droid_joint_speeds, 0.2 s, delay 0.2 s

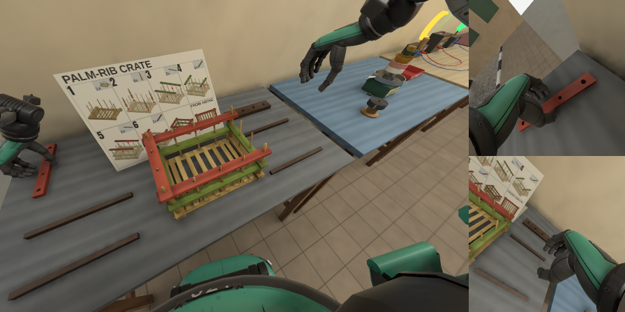R joints 87 81 -58 110 91 -74 9, 491 -330 266, 0 0 -100, 94 34 0, 40, tips 15 19 124, 21 74 125, 4 75 126, -13 75 122, -27 76 110. L joints 86 48 -93 54 56 -89 111, 573 521 21, -1 -1 -100, 20 -98 0, 41, tips 15 -19 125, 21 -75 125, 4 -74 125, -12 -75 122, -28 -77 109. Torso joints 239. Base. Head -14 44. Camera 135 -19 465, 60 -17 -78, -23 -97 3

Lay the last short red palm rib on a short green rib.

[0.00, 0.00, 0.00, 0.00, 0.00, 0.00, 0.00, 0.58, 0.000, 0.000, 0.000, 0.000, 0.000, 0.000, 0.000, 0.000, 0.000, 0.000, 0.000, 0.000, 0.000, 0.000, 0.000, 0.01, 0.01, 0.00, 0.01, 0.00, -0.01, 0.00, 0.58, 0.002, -0.005, 0.000, 0.000, 0.000, 0.000, 0.000, 0.000, 0.000, 0.000, 0.000, 0.000, 0.000, 0.000, 0.000, -0.001, 0.000, 0.000, 0.00, 0.00, 0.00]
